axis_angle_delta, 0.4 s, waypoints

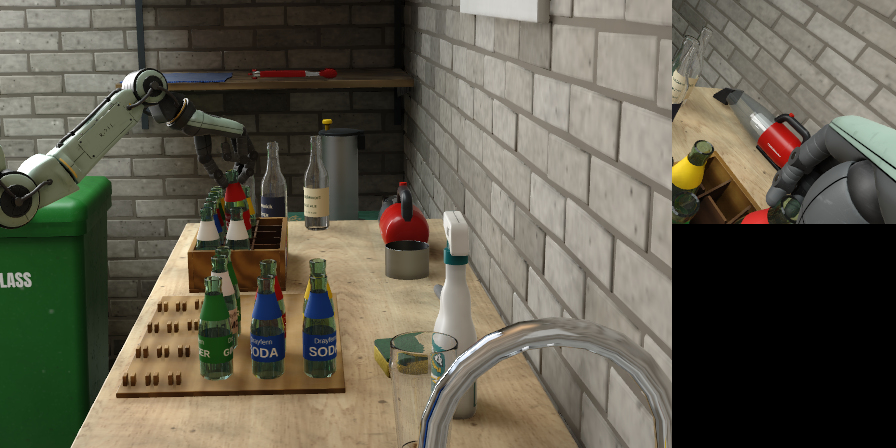R 637 -363 1102, 19 -16 -97, 65 -72 25, 16, tips 19 37 148, 31 71 150, 7 73 149, -14 52 68. Base. Camera -1303 -1178 1466, 93 29 -22, 29 -96 -1

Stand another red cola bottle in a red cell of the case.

position: 1.5 -0.7 -4.6; rotation: 0.47 0.88 0.00 6.6; gripper: 0.1; thumb: 0.1 1.9 -0.6; index: -0.2 -0.9 -0.3; middle: 0.0 -0.9 -0.4; ring: 0.0 0.0 0.0
base: 0.0 0.0 0.0
